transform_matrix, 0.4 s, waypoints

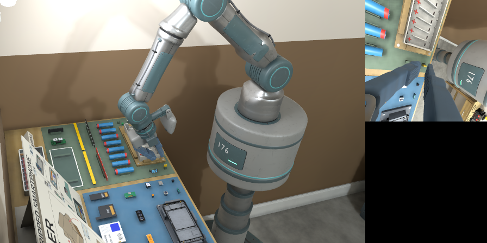R 396 -126 73, -47 5 -88, -83 32 46, 14. Base. Camera 1198 658 958, -63 -55 -55, -71 69 13
matrix: -0.311 -0.826 -0.470 0.396 -0.944 0.325 0.054 -0.126 0.108 0.461 -0.881 0.073; gripper: 0.014
base: 0.000 0.000 0.000

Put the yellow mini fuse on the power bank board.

matrix: -0.311 -0.826 -0.470 0.362 -0.944 0.325 0.054 -0.120 0.108 0.461 -0.881 0.033
